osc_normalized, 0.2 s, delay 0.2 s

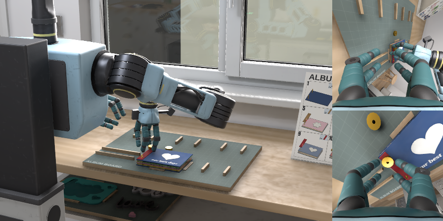R 386 -122 857, -5 6 -100, -71 -70 -1, 31, tips 18 -23 131, 19 24 131, -19 23 131, -19 -23 131. L 427 13 916, 3 -78 -62, -3 -62 78, 31, tips 19 23 131, 19 -24 131, -19 -24 131, -19 24 131. Base. Camera -1130 -885 1513, 87 40 -30, 41 -91 -1

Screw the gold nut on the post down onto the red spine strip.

[0.004, -0.046, -0.003, 0.001, -0.001, 0.669, 0.45, 0.000, 0.000, 0.000, 0.000, 0.000, 0.000, 0.000, 0.000, 0.000, 0.000, 0.000, 0.000, 0.000, 0.000, 0.000, 0.000, 0.000, 0.000, 0.44, 0.000, 0.000, 0.000, 0.000, 0.000, 0.000, 0.000, 0.000, 0.000, 0.000, 0.000, 0.000, 0.000, 0.000, 0.000]
